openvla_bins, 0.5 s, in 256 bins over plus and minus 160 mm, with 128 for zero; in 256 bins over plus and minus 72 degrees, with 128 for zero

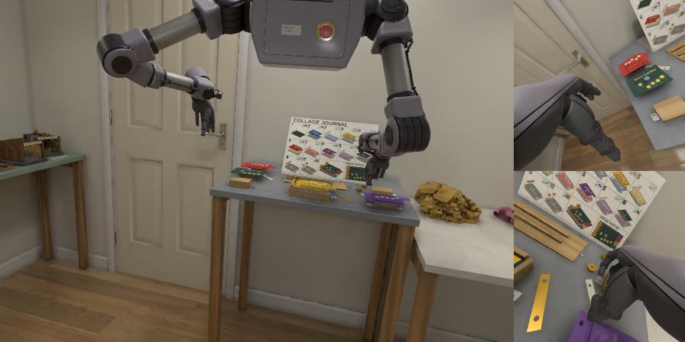R 435 51 1339, -18 94 28, 26 -23 94, 23, tips 15 20 109, 23 72 110, 5 44 74, -11 40 66, -27 38 59. L -198 -158 1343, -7 97 24, -11 23 -97, 96, tips 15 12 123, 26 -105 124, 5 -106 125, -16 -106 122, -40 -102 103. Base. Camera 400, 7 -97 -24

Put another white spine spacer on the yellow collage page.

128 128 128 128 128 128 60 128 128 128 128 128 128 128 128 128 128 128 128 128 128 128 128 128 128 128 128 128 255 128 128 128 128 128 128 128 128 128 128 128 128 128 128 128 130 106 131
